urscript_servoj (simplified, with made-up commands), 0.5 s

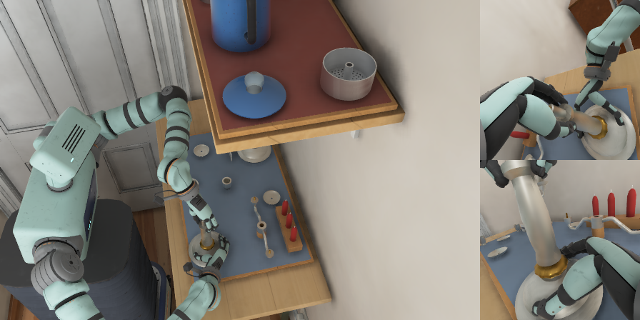R joints 50 64 -47 108 134 -38 16, 474 -83 35, -41 76 -50, 86 51 7, 81, tips 13 -8 102, 20 89 104, 5 90 105. L joints 116 39 -75 106 99 -81 83, 471 -83 169, -1 1 -100, -78 63 1, 26, tips 13 -20 104, 20 -58 105, 5 -59 105. Torso joints 166. Base. Camera 571 -737 1273, 1 63 -78, 100 -5 -3
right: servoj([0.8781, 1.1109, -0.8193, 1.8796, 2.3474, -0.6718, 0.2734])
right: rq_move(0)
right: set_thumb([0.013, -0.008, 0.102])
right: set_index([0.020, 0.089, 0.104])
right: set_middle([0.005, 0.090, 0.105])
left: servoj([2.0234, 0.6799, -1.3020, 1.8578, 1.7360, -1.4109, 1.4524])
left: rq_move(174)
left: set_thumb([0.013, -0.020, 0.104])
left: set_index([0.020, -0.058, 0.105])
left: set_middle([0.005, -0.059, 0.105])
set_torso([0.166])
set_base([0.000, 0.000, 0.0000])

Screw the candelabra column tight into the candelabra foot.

right: servoj([0.8771, 1.1091, -0.8200, 1.8761, 2.3494, -0.6758, 0.2716])
right: set_thumb([0.009, -0.005, 0.102])
right: set_index([0.020, 0.089, 0.105])
right: set_middle([0.004, 0.087, 0.106])
left: servoj([1.7646, 0.5776, -1.0042, 1.5163, 2.3024, -1.5007, -0.0109])
left: rq_move(220)
left: set_thumb([0.013, -0.029, 0.102])
left: set_index([0.019, -0.052, 0.105])
left: set_middle([0.005, -0.055, 0.104])
set_base([0.000, 0.000, -0.0001])
